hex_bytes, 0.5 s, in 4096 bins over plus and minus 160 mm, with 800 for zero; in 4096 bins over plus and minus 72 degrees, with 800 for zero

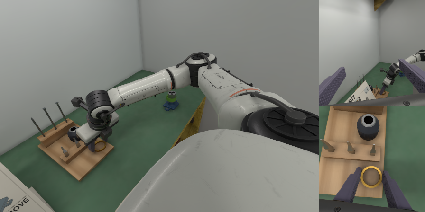R -240 485 379, -32 92 22, 58 0 82, 50. L -358 42 -70, 9 7 99, 99 -11 -8, 128. Base. Head -58 38. Camera 515, 0 62 79, 100 0 0

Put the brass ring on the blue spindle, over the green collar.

87589F6A07E87FA828B08800800800800800800000800800800800800
